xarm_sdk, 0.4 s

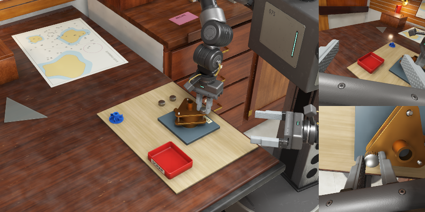R 464 50 99, 0 1 -100, 50 -86 0, 24. L 482 351 255, 74 -66 -11, -67 -74 -5, 110. Base. Camera 1146 1081 1065, -35 -71 -62, -90 44 1
right.set_servo_cartesian([463.9, 49.7, 98.5, -179.7, -0.1, 30.3])
right.set_gripper_position(189)
left.set_servo_cartesian([482.0, 351.4, 255.2, -154.8, -83.2, -66.9])
left.set_gripper_position(850)
base.move(0.0, 0.0, 0.0)

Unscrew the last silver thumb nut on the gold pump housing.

right.set_servo_cartesian([463.2, 49.7, 98.3, -179.7, -0.1, 84.1])
right.set_gripper_position(121)
left.set_servo_cartesian([481.6, 351.5, 255.4, -154.5, -83.2, -67.3])
